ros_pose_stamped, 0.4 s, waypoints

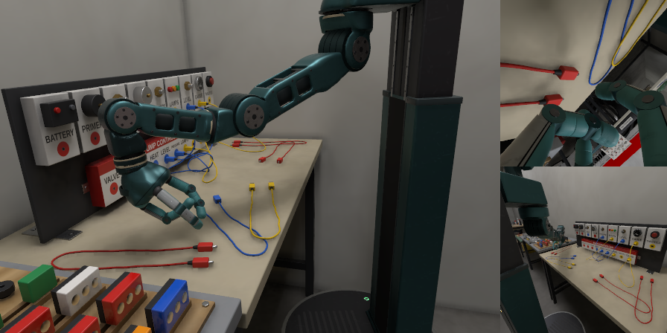R 447 333 65, -71 2 -71, -71 2 71, 33, tips 0 27 114, 21 12 152, -21 12 152. Base. Camera 312 963 372, 3 -95 -30, -100 -1 -5
pose: {position: {x: 0.4468, y: 0.3326, z: 0.0646}, orientation: {x: 0.646, y: -0.661, z: -0.273, w: 0.267}}
gripper: {position: 0.0334}
thumb: {thumb_x: 0.0000, thumb_y: 0.0273, thumb_z: 0.1138}
index: {index_x: 0.0208, index_y: 0.0120, index_z: 0.1522}
middle: {middle_x: -0.0205, middle_y: 0.0119, middle_z: 0.1524}
base: {forward: 0.0000, left: 0.0000, turn_left: 0.000}

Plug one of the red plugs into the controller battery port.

pose: {position: {x: 0.4444, y: 0.3310, z: 0.0073}, orientation: {x: 0.643, y: -0.664, z: -0.274, w: 0.265}}
gripper: {position: 0.0344}
thumb: {thumb_x: 0.0000, thumb_y: 0.0272, thumb_z: 0.1131}
index: {index_x: 0.0208, index_y: 0.0117, index_z: 0.1523}
middle: {middle_x: -0.0207, middle_y: 0.0123, middle_z: 0.1519}
